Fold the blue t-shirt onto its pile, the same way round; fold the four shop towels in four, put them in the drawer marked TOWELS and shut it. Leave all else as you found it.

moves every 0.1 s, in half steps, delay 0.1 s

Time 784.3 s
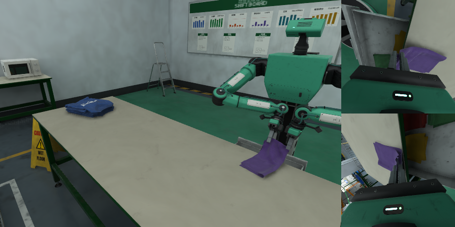C522 R648646501463580452556560557003e584596564 L667646482487599499431491429010e753590434

R503464506517498481500 L503462506497498503500
R501460504517500481500e484474507 L503462506497500503500
R503458503517500481500e483466502 L504460504
R503460503517500481500e482458501 L503460503499500501500
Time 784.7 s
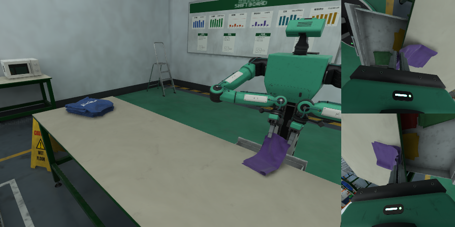C522 R648638501475590463562544565003e580590566 L668638483485599498431488428010e752586433

R501462504516500482500 L503462503497500503500
R501466504513500485500 L501468504
R503474503510500488500 L500474503
R501484501507500493500 L500482503
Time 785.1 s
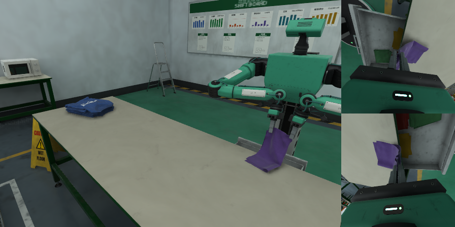C522 R649632502485595472566531568003e578585566 L668632483484599497431486428010e752583432

hold
hold
R500498503
hold
hold
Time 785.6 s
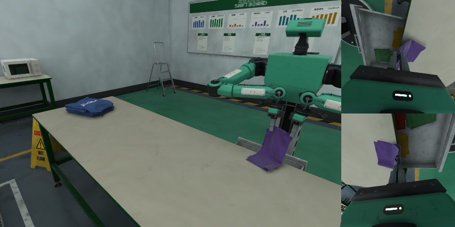C522 R649630502487596474567528569003e578584566 L668630483484599497431486428010e752583432

hold
R500490503503500497500 L500490503
R500480506506500494500 L500482506
R500468508507500493500 L500472508501500499500
R500462511510500490500 L498464510
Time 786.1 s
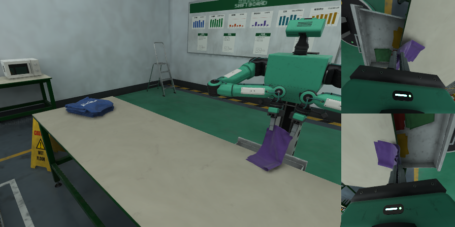C522 R649627502490597477567523570003e577583566 L668627484484599497431487428010e751581432

R500456511512500489500 L500460511500500497500
R501456510512500489500 L501462510502500496500
R503458509509500492500 L503462509
R504458507507500493500 L504460507501500499500
